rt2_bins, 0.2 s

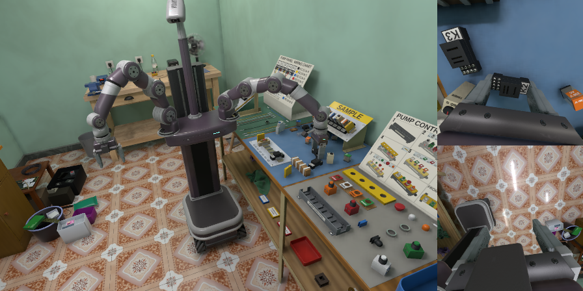R 241 -496 141, 0 0 -100, 0 -100 0, 94. L 462 529 17, 0 0 -100, -97 24 0, 71. Base. Camera 1386 -256 776, -83 22 -51, 31 94 -10

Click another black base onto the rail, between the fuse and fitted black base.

0 128 128 128 128 128 128 0 127 126 138 128 128 132 89 128 128 128
